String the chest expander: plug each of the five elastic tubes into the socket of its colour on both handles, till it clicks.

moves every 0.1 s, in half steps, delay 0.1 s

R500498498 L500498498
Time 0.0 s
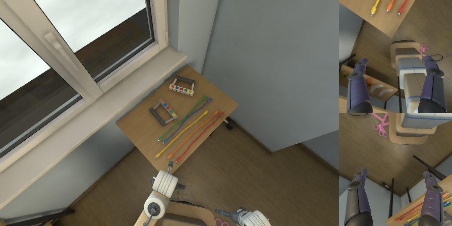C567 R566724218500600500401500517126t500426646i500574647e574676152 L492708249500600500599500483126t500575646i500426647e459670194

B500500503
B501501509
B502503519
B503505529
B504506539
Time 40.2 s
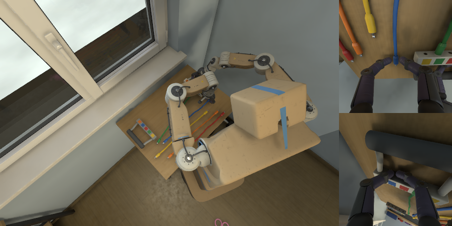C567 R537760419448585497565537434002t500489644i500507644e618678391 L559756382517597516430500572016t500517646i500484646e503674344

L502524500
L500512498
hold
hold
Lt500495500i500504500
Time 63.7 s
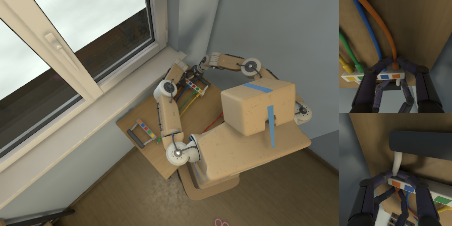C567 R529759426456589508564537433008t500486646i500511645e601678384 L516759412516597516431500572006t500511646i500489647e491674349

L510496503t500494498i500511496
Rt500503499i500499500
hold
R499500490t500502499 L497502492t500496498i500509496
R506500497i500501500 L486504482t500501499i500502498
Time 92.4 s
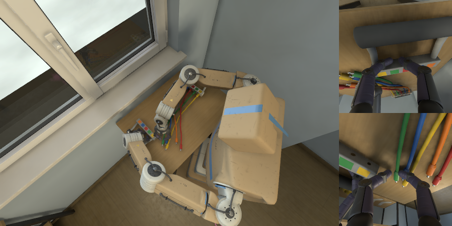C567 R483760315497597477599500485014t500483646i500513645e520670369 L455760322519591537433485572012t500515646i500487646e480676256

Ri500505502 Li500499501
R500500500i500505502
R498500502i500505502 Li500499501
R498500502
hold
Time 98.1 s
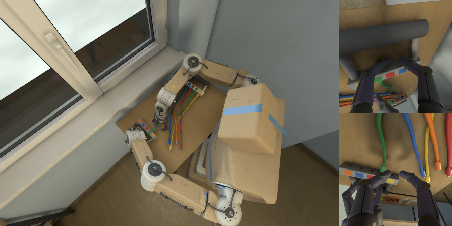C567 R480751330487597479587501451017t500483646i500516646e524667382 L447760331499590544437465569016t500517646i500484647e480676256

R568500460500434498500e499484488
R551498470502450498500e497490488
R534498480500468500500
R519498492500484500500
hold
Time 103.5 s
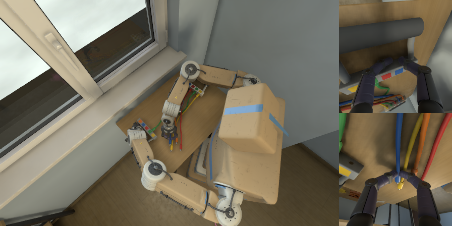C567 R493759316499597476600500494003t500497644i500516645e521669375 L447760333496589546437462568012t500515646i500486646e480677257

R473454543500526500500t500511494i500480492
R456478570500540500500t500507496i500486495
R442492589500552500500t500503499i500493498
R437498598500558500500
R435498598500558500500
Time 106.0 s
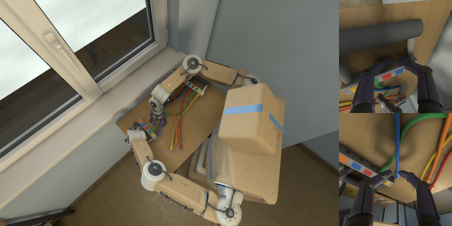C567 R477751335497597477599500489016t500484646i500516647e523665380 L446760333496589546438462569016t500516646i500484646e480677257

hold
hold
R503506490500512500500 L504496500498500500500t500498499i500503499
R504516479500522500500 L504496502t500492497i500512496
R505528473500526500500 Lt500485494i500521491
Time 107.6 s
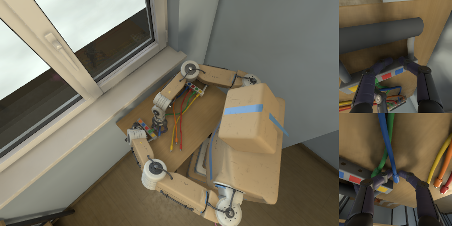C567 R478761329494597477597500474011t500486646i500514647e522673378 L447760333496589545438463569012t500515646i500486646e481677258

Rt500524486i500465478
Rt500538472i500449456
R504496500t500534477i500454463
R504482500t500528483i500459472
R502464502500502500500t500522488i500466480
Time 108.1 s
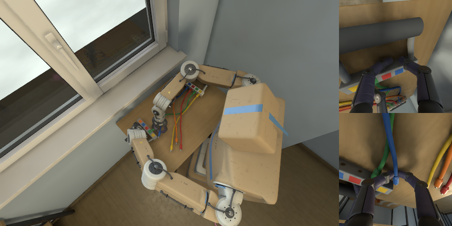C567 R478761329494597477597500474004t500491644i500511645e522673377 L447760333496589545438463569012t500515646i500486646e481677258

R499450512500508500500t500519491i500470484
R495446525500516500500t500519490
R484462552500534500500
R473482576500550500500
R468496588500556500500
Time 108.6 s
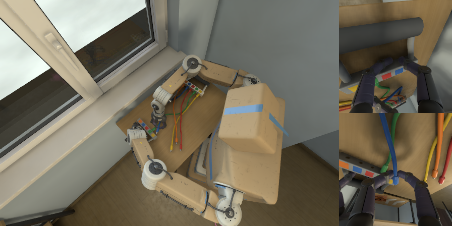C567 R476751334491597478592500461004t500490645i500511646e524667382 L447760333496589545438463569012t500515646i500486646e481676258

R469504584500554500500
R477520561500542500500
R484538532500526500500
R485538506502512500500
R487528491
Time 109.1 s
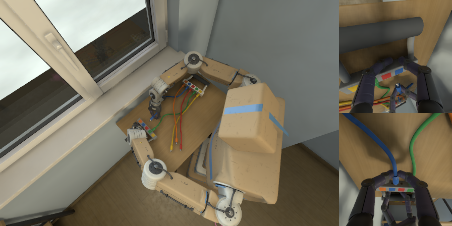C567 R468755353483597483569499427004t500490645i500511646e526671389 L447760333496589545438463569012t500515646i500486646e481676258

R493510489t500522488i500467481
R499502494500500502500t500520489i500470483
Rt500520490
hold
R502496498
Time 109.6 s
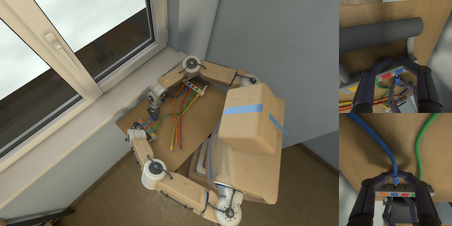C567 R466759352483597484568500426004t500490645i500511646e524674386 L447760333496589545438463569012t500515646i500486646e481676258

R495498495500502500500
R489498491
R487498489500502500500
R488498487
R490498487 L506496499
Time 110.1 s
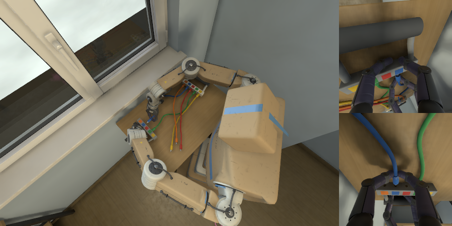C567 R463760350483597484567500426004t500490645i500511646e523675383 L447760333496589545438463569012t500515646i500486646e481676258

R492498487 L508496501
R497498492 L506496501
R500498496500500502500t500522488i500467481 L506498501500500498500
Rt500526485i500462475
Rt500530481i500458469
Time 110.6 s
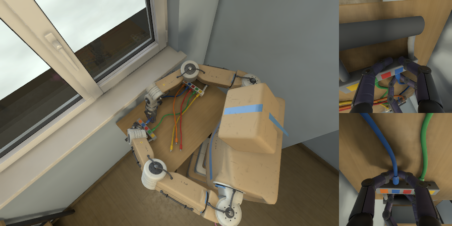C567 R461760348482597484567500425004t500490645i500511646e522675379 L447760333496590544438463569012t500515646i500486646e481676258

R502496496t500535475i500452460
R499496492t500538471i500449453 L510496503
R495496489t500539469i500448450 L513496507
R490496483t500538470 L517496510i500499501
R485494478 L522496514
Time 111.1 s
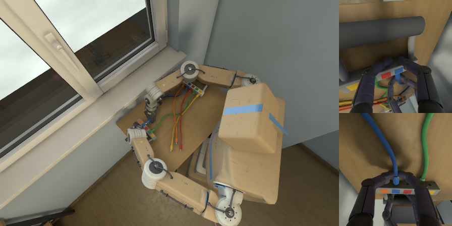C567 R461760348483597485566500425003t500491644i500511645e522675378 L447760333496590544437464569012t500515646i500486646e481676258

R485494476 L524496515
R483492476i500447451 L528496519
hold
R490492479 L531498521
Li500498501
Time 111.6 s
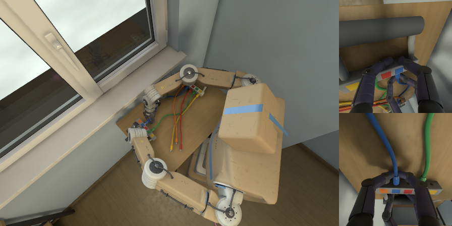C567 R459760347483597485566500425003t500491644i500511645e521676374 L447759333494590543437463568012t500515646i500487646e481676259

hold
R494494483t500537471i500448452 L526500515t500505500i500491501
R503494490t500529481i500456468 L517500506t500511499i500486500
R512496499t500510495i500480491 L508498499t500512500i500483501
R513496505t500494502i500502501 L504486498t500513500i500482501
R513496505t500493502i500506502 L504472496t500509501i500487501
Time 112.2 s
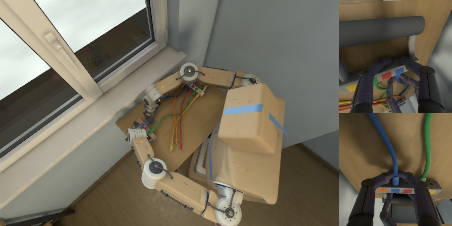C567 R460760347482597484566500425004t500490644i500511645e521675377 L447759333496590544437463569026t500522645i500480646e481676258

R508482503t500493501i500507501 L511458487497500494500t500502500i500499500
R508468499 L519452476493502489500t500482496i500528492
R517456490500494500500t500499500i500502500e502466502 L535466456487502477500t500497500i500504500
R529454476500486500500e507464505 L549484438482502468500t500498500i500503500
R549468454500474500500t500501500i500499500 L554492431480504464500t500505502i500492503
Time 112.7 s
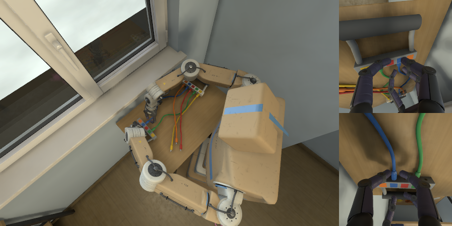C567 R462755346482597484568500426018t500482646i500517647e522671380 L451751328505592540435472571017t500519644i500485644e480669256

R567492438500462498500 L551500438480504466500
R576496429500456500500 L537496453485502476500i500498501
R582498424500454500500 L527498469490502483500
R582500422500454498500 L516498482
R580500422500454498500
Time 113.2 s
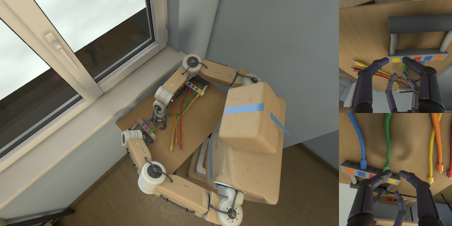C567 R479751330488597479588501452016t500483646i500516646e524667382 L462750315528592527433499574030t500524646i500477647e480667254

R576500427500456498500
R569498436500462500500e494490468
R549498454500474500500e495492476
R533498472500482498500
R515496486
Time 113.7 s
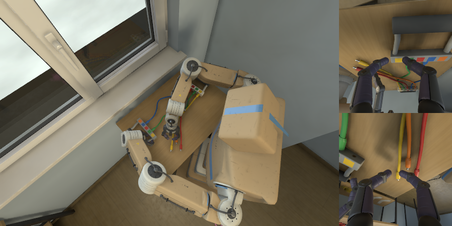C567 R496752313496597477599501486016t500483646i500516646e522666375 L462751314529592526434500575030t500524646i500477647e480668254

hold
R502498500
hold
R502500500 L504498500
R501508490500502500500 L504508502
R498520480500504500500 L504520504
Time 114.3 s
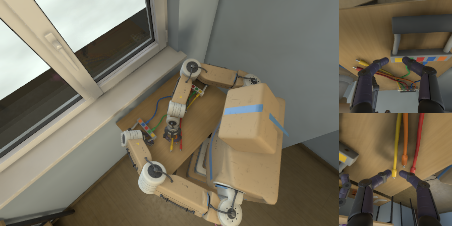C567 R498752311497597476599500489016t500483646i500516646e522666374 L462750314529592526434500575030t500524646i500477647e480667255

R495530476500506502500 L504530504
R498536480 L502532502500500502500
R501532488498502500500 L504530500
R502524496 L502522500
R502512500 L504512500
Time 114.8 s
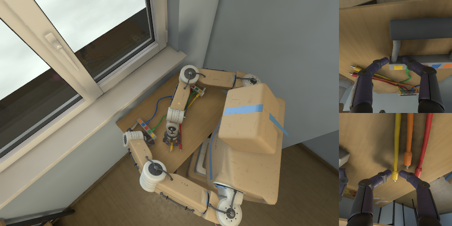C567 R497759306497597476599500486016t500483646i500516646e520672369 L462758315529592526434500575030t500524646i500477647e480673256

R502502500
hold
hold
Rt500505500i500495500 Lt500496500i500505500
hold
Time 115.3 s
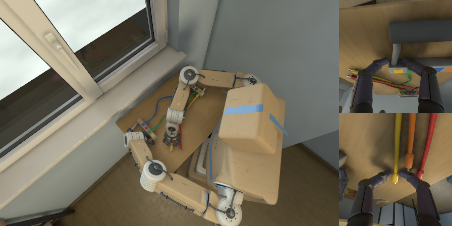C567 R497761306496597476599500486016t500483646i500516646e520673369 L463760315529592526434500575030t500524646i500477647e480674257

Rt500505500 Lt500496500i500505500
R504500500t500501500i500499500 Lt500496501i500505500
Rt500516492i500475487 Lt500496500i500505500
Rt500531480i500456468 Lt500498500i500501500
Rt500541468i500447449 Lt500493497i500513495
